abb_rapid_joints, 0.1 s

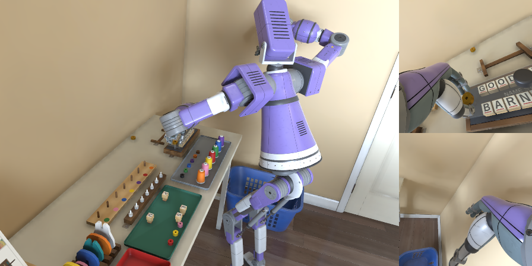R joints 23 115 18 111 102 -64 29, 452 -355 441, 0 0 -100, 100 0 0, 96, tips 15 -12 123, 21 106 124, 4 106 125, -13 107 122. L joints 56 66 -68 129 20 -94 113, 385 297 72, 1 0 -100, -66 -75 0, 33, tips 15 -23 125, 24 -70 125, 6 -70 126, -10 -40 66. Torso joints 462. Base. Camera -760 1061 893, 68 -55 -48, -59 -80 8
T_ROB_R: MoveAbsJ [23.1,114.5,17.5,110.6,102.3,-63.8,29.1], vmax, fine, tool0;
T_ROB_R: g_MoveTo 96.0;
T_ROB_R: Set_thumb [14.9,-12.0,123.1];
T_ROB_R: Set_index [21.1,105.7,124.2];
T_ROB_R: Set_middle [3.9,106.3,125.3];
T_ROB_R: Set_ring [-12.5,106.7,121.6];
T_ROB_L: MoveAbsJ [56.5,65.8,-67.6,129.3,20.2,-94.5,112.5], vmax, fine, tool0;
T_ROB_L: g_MoveTo 32.8;
T_ROB_L: Set_thumb [15.3,-22.6,124.7];
T_ROB_L: Set_index [23.5,-70.1,125.3];
T_ROB_L: Set_middle [6.0,-70.5,125.6];
T_ROB_L: Set_ring [-10.0,-40.0,66.0];
Set_torso [462.0];
Set_base [0.0,0.0,0.0];

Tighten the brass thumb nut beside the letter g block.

T_ROB_L: MoveAbsJ [56.6,64.7,-67.3,128.5,21.1,-96.3,113.3], vmax, fine, tool0;
T_ROB_L: Set_thumb [14.6,-22.0,124.8];
T_ROB_L: Set_index [23.5,-70.2,125.3];
T_ROB_L: Set_middle [6.0,-70.7,125.8];
T_ROB_L: Set_ring [-10.0,-40.0,66.1];
Set_base [0.0,-0.1,0.0];
